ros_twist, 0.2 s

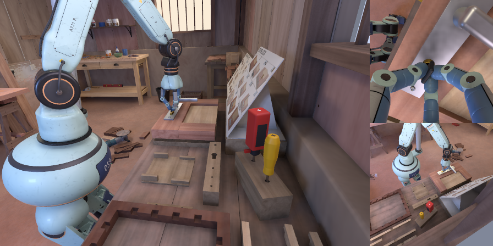R 330 200 106, -4 2 -100, 97 -23 -4, 2, tips 0 -13 147, 6 3 146, -6 3 146. Base. Camera 333 -657 417, 5 91 -42, 100 -8 -6

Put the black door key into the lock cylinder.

twist: {linear: {x: 0.001, y: 0.000, z: 0.002}, angular: {x: 0.00, y: 0.00, z: 0.00}}
gripper: {position: 0.000}
thumb: {thumb_x: 0.003, thumb_y: -0.068, thumb_z: 0.033}
index: {index_x: 0.033, index_y: 0.050, index_z: 0.027}
middle: {middle_x: -0.033, middle_y: 0.048, middle_z: 0.027}
cmd_vel: {linear: {x: 0.000, y: 0.000}, angular: {z: 0.00}}
